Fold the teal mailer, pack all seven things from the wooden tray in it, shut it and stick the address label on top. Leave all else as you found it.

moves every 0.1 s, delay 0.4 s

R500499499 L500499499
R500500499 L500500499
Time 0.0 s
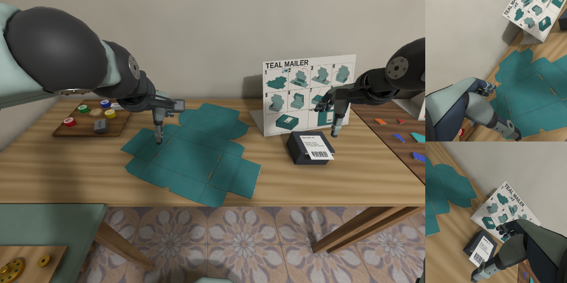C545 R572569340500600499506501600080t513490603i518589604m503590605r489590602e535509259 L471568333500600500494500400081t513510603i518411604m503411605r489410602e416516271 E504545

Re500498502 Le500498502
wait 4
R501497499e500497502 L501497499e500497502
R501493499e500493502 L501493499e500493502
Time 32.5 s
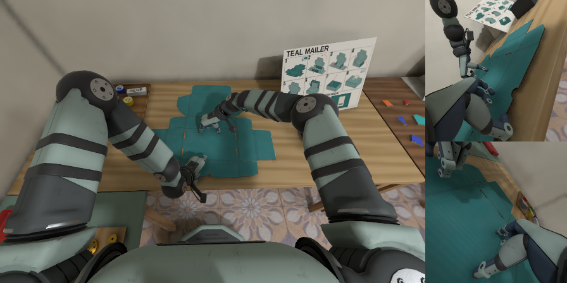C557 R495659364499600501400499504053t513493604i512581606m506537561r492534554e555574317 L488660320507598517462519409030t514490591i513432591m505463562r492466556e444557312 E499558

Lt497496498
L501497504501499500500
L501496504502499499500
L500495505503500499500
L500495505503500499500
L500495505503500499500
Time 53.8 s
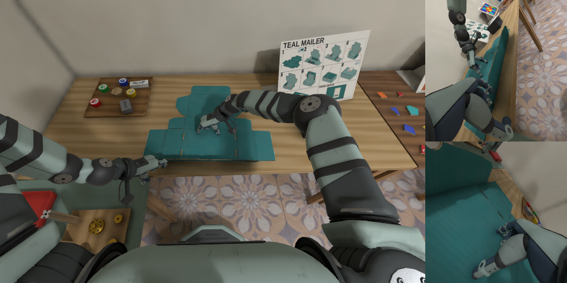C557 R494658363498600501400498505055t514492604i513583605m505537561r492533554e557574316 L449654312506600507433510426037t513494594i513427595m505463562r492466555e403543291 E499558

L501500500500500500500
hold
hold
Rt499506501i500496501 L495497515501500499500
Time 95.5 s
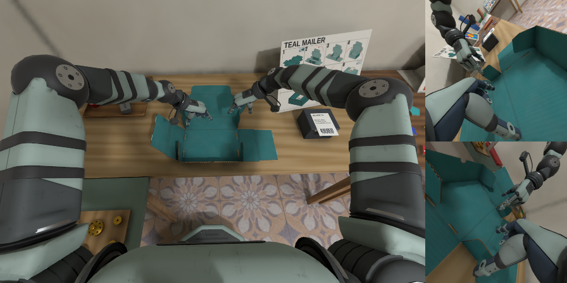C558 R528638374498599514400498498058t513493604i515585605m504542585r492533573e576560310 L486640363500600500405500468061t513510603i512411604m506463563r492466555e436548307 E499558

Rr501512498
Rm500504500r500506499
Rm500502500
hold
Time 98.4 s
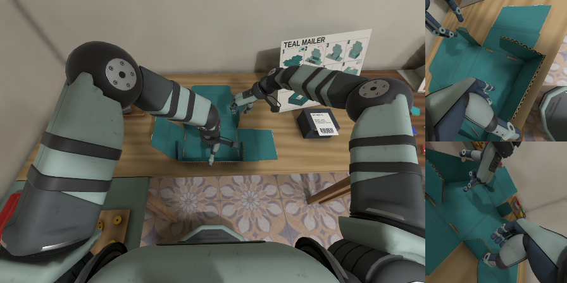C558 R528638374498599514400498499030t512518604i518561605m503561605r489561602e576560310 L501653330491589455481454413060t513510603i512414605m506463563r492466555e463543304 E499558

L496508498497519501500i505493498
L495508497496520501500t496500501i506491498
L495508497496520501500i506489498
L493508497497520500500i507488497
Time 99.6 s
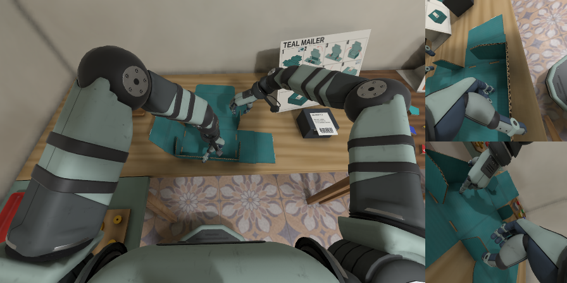C558 R528638375498599514400498499030t512518604i518561605m503561605r489561602e576560311 L498653333463589474430454445060t522510603i511413604m506463563r492466555e465542304 E499558

Li506492496
Lt497498500i503494497
Lt500499500
R502499499 Lt501499501i502495498
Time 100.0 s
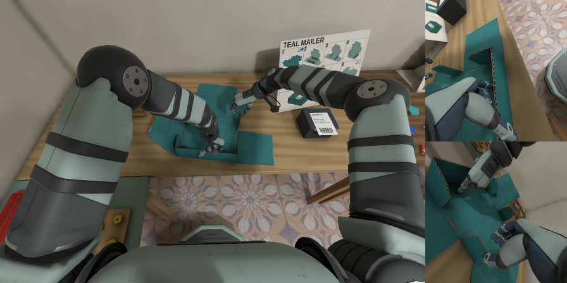C558 R528638375498599514400498499030t512518604i518561605m503561605r489561602e576560311 L497653334462590477426456450061t504509602i516409603m506463563r492466555e464542304 E499558

R502499498 L499508496t502499501i501496498
Lt504499500i503496498
R501500500 Lt504500500i502497498
Lt505501500i502497499
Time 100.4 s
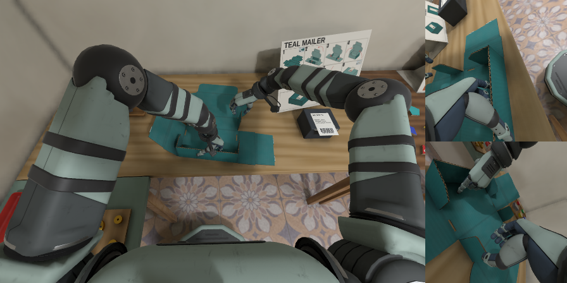C558 R528638375498599514400498499030t512518604i518561605m503561605r489561602e577560311 L497653334463590477425456450060t501508601i516408603m506463563r492466555e464542304 E499558

Lt505501500i501497499
Lt503500500i501497499
Lt505499500i501498499
Lt501498501i500500499
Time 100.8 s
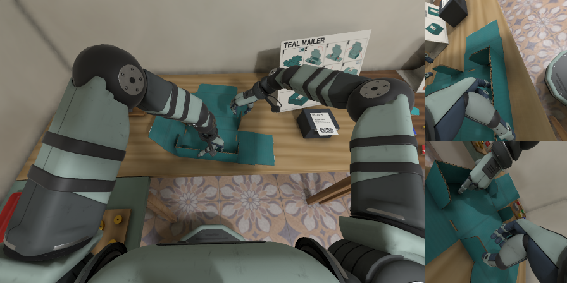C558 R529638375498599514400498499030t512518604i518561605m503561605r489561602e577560310 L497653334464590477424457451060t506508602i516409603m506463563r492466555e464542304 E499558

R500501499500501500500i500498500m500499500r500498500 Lt502498501i499502501
R504506495501506500500t500504500i500494500m500495500r500494500 Lt497498501i499504502
R507512490502512500500 Lt498498500i499506502
R506516491502510500500i500494500m500495500r500494500e517506494 Li500507502
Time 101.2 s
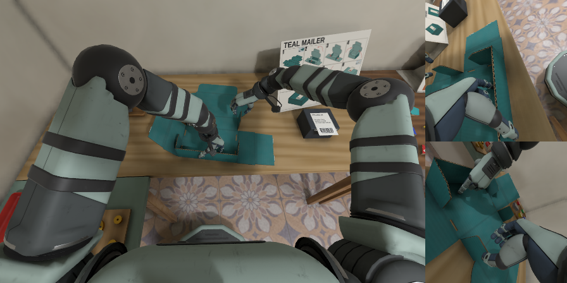C558 R529638375498599514400498499030t512518604i518561605m503561605r489561602e577560311 L497653334464590477424457451060t512508602i515409603m506463563r492466555e464542304 E499558

R502518496502504500500t500503500i500494500m500495500r500494500e507512499 Lt500499500i500508502
R499514499t500503500i500494500m500495500r500494500e501510501 Lt503500500i501509503
Rt500503500i500494499m500495500r500494500 Lt499499500i501510503
Rt500504500i500494499m500495500r500494500 Lt498499500i501511503
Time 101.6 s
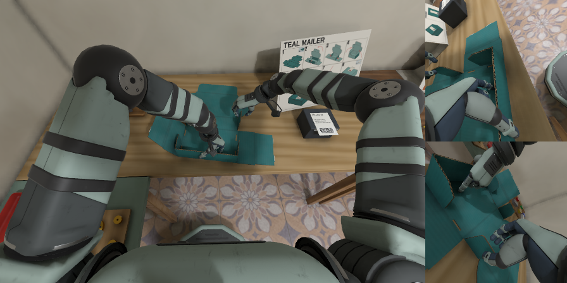C558 R531642372500599516401498510022t513521604i518555606m503557605r489556602e583561308 L498653334464590477424457451058t511507603i513411603m506463563r492466555e464542304 E499558

Rt500504500i500495500m500495500r500494500 Lt501500500i501512502
Rt500504500i500496500m500495500r500495499 Lt498499500
Rt500504500i500496500m500495500 Lt498499500
Rt500504500m500495500
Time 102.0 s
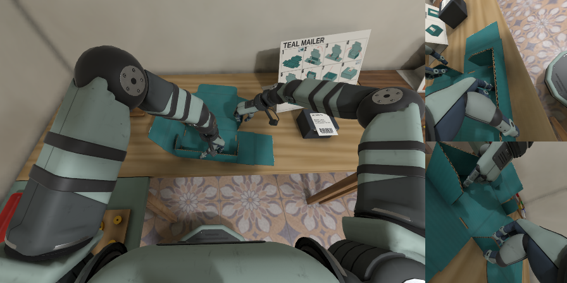C558 R531647371500598517401498512012t513524604i518548605m503551605r489548603e583563308 L498653334464590477424457451056t512507602i513413604m506463563r492466555e464542304 E499558

Rt500504500i500499500r500499500 Lt502500500
R498499499t500505498i499496498m500499499r500496500 Lt498499500
R496500499t501511496i499493497m500498498 Lt498499500i500511503
R495500499t502516493i499490495m500497497 Lt499499500
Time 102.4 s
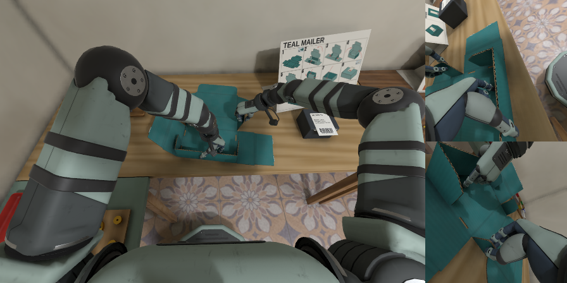C558 R531646371500598517401498512003t513528604i518544606m503544605r489543602e583563308 L498653334464590477424457451056t512507602i513414604m506463563r492466555e464543304 E499558

Rt502516494i499491496r501497499
Rm500497498 Lt502500500
Rm501497499r501496498 Lt498500500
Lt498500500
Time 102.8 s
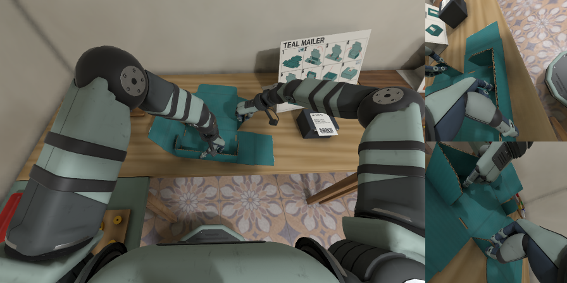C558 R530646371500598517401498512000t513530604i517542605m503543605r489540602e583563308 L498653334464590477424457451055t511506602i513415605m506463563r492466555e464543304 E499558

hold
Lt499500500i501509502
R497498492504500499500 Lt502500500
R494496480511500498500 Lt499500500
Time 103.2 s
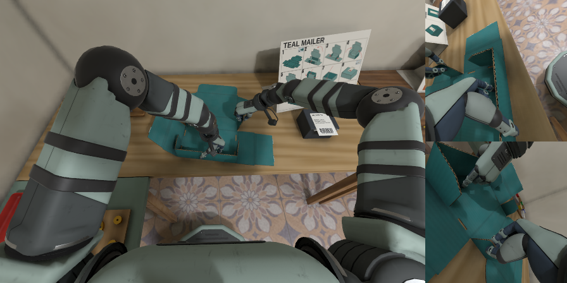C558 R530646371500598517401498512000t512530604i516542605m504542604r489540602e583563308 L498653334464590477424457451055t512506602i513415605m506463563r492466555e464543304 E499558

R494497472514501498500
R495500468514500498500 Lt501500500i500505500
R495506469514500498500 Lt499499500i499502500
R495512470514500498500m499499499 Lt502499500i498500499
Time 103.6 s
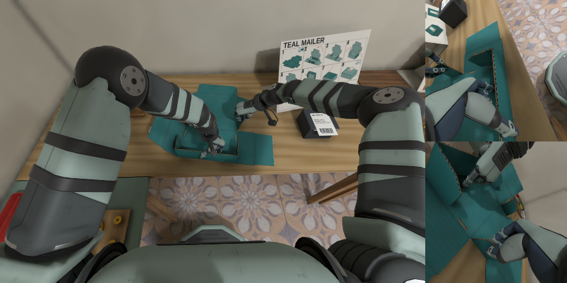C558 R529646368501597525401498511000t512530604i516542605m504542604r489540602e586560306 L498653333464590477424457451054t513507602i514419606m506463563r492466555e464542304 E499558

R496520471514499498500e513518494 Lt499498501i497499500
R497526474513499498500t507516494m500499500e511525496 Lt501499501i497498500
R500522483508500498500 Lt499499500i497498499
R501515493 Lt498499500i497498499
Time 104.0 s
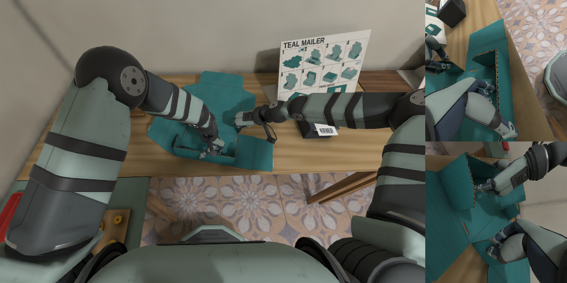C558 R528646358504588547401498512000t509530604i516541605m504542604r489540602e595559301 L498654333463590476424456452052t511507602i515422606m506463563r492466555e464543304 E499558

R501508499500501499500 Lt499499500i497496498
R501507500
Lt500499500
Rt508516494i500493497 Lt501499500i497496499
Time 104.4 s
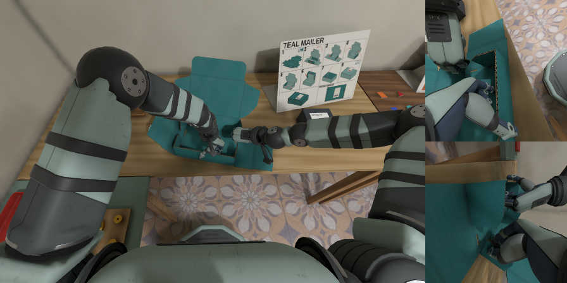C557 R527651352505580559401498511000t509530604i516541604m504542604r489541602e598565301 L498653334463590476424456452052t511506603i514422606m506463563r492466555e464543305 E499558

hold
Lt502500500
Lt502500500i497497499
Lt502500500
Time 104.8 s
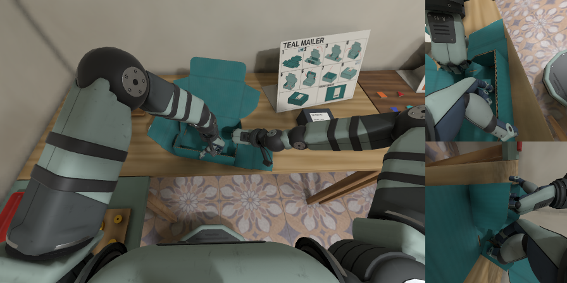C557 R527651351505580560401498511000t510530604i516541604m504542604r489541602e598566301 L498653334463590476424456452051t512505603i513422606m506463563r492466555e464543305 E499558

Rt508517494 Lt502500500
Lt501500501i497498500
Lt502500501
Lt501499501
hold
